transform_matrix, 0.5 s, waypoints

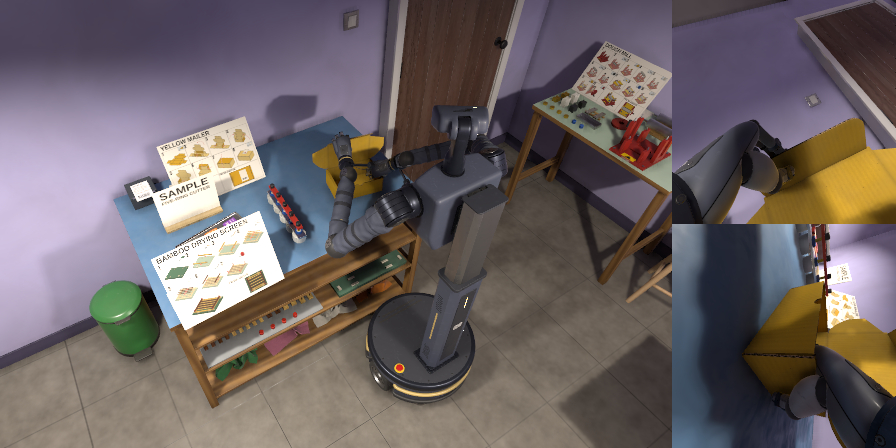R 577 -70 845, 60 -14 -79, 22 98 0, 6, tips 16 34 124, 20 54 124, 4 56 124, -13 55 121, -27 56 109. L 632 66 1080, 80 -41 -43, -43 8 -90, 0, tips 15 -37 124, 21 -51 126, 4 -52 124, -13 -49 122, -29 -51 110. Base. Camera -803 984 2397, 58 -35 -74, -52 -85 0
right matrix: -0.770 0.216 0.600 0.577 0.168 0.976 -0.137 -0.070 -0.616 -0.005 -0.788 0.845; gripper: 0.006; thumb: 0.016 0.034 0.124; index: 0.020 0.054 0.124; middle: 0.004 0.056 0.124; ring: -0.013 0.055 0.121; little: -0.027 0.056 0.109
left matrix: -0.408 -0.435 0.803 0.632 -0.906 0.084 -0.415 0.066 0.113 -0.897 -0.428 1.080; gripper: 0.000; thumb: 0.015 -0.037 0.124; index: 0.021 -0.051 0.126; middle: 0.004 -0.052 0.124; ring: -0.013 -0.049 0.122; little: -0.029 -0.051 0.110
base: 0.000 0.000 0.000

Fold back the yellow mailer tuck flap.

right matrix: -0.752 0.207 0.626 0.578 0.161 0.978 -0.129 -0.071 -0.639 0.004 -0.769 0.843; gripper: 0.000; thumb: 0.013 0.047 0.120; index: 0.020 0.050 0.122; ring: -0.012 0.051 0.120
left matrix: -0.427 -0.174 0.888 0.637 -0.903 0.033 -0.428 0.064 0.045 -0.984 -0.171 1.026; thumb: 0.016 -0.050 0.120; index: 0.020 -0.044 0.123; middle: 0.004 -0.051 0.124; ring: -0.012 -0.046 0.120; little: -0.027 -0.048 0.109
